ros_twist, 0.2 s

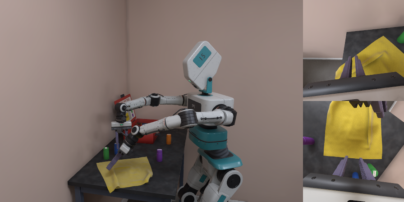R 618 -57 102, 0 9 -100, 100 -4 0, 45. L 711 143 72, 62 -9 -78, -27 -96 -11, 12. Base. Camera 756 1310 669, -23 -95 -19, -97 24 0

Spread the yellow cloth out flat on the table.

right_twist: {linear: {x: 0.000, y: 0.000, z: 0.000}, angular: {x: 0.00, y: 0.00, z: 0.00}}
right_gripper: {position: 0.045}
left_twist: {linear: {x: 0.057, y: 0.007, z: -0.111}, angular: {x: -0.42, y: -0.31, z: 0.54}}
left_gripper: {position: 0.012}
cmd_vel: {linear: {x: 0.000, y: 0.000}, angular: {z: 0.00}}
